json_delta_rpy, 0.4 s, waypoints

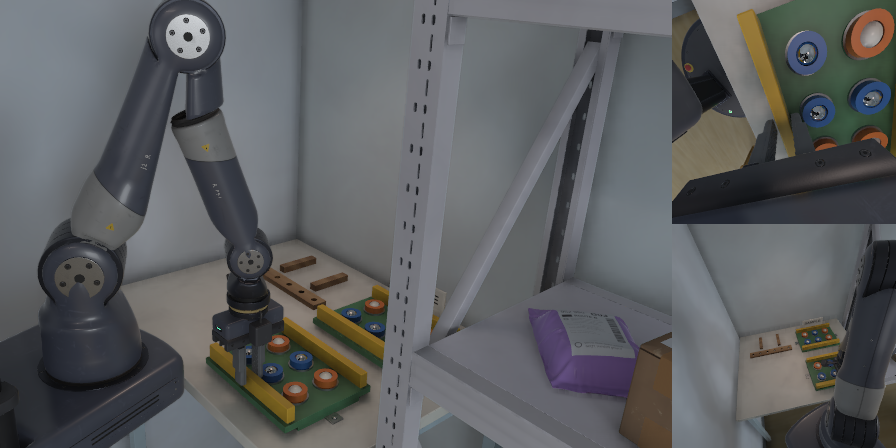R 231 -172 848, 1 0 -100, 95 -31 1, 22. Base. Camera -501 -753 1481, 81 47 -36, 52 -85 5

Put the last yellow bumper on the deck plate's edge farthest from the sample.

{"arm": {"position": {"x": 5.8, "y": 18.2, "z": 67.6}, "rotation": {"roll": 0.0, "pitch": -0.1, "yaw": 0.1}}, "base": {"forward": -0.2, "left": 0.1, "turn_left": 0.0}}
